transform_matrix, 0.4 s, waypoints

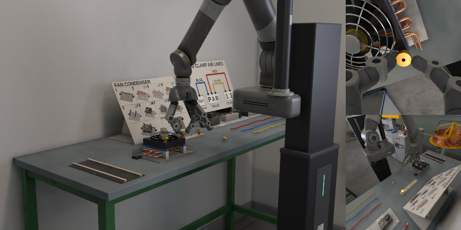R 305 281 108, 0 0 -100, -34 -94 0, 20, tips 0 -22 176, 30 104 171, 0 21 178, -30 105 171. Base. Camera -866 1416 466, 72 -67 -18, -68 -73 0
matrix: 0.940 -0.341 0.001 0.305 -0.341 -0.940 0.001 0.281 0.000 -0.001 -1.000 0.108; gripper: 0.020; thumb: 0.000 -0.022 0.176; index: 0.030 0.104 0.171; middle: 0.000 0.021 0.178; ring: -0.030 0.105 0.171
base: 0.000 0.000 0.000

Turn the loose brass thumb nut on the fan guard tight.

matrix: 0.971 0.238 0.002 0.305 0.238 -0.971 0.001 0.281 0.002 0.000 -1.000 0.110; gripper: 0.027; thumb: 0.000 -0.027 0.176; index: 0.030 0.115 0.164; middle: 0.000 0.024 0.178; ring: -0.030 0.116 0.164
